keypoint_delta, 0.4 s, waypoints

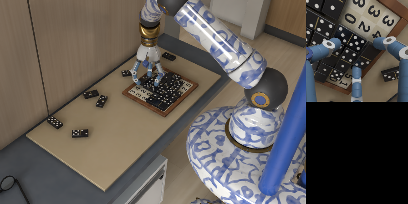R 27 950 1158, 2 99 -15, -80 10 59, 60, tips 0 -38 147, 33 19 147, -33 19 147. Base. Camera 995, 3 68 74, 100 -5 0

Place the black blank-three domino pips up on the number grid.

R504503499489502510512499492t500501500i494499498m506499498
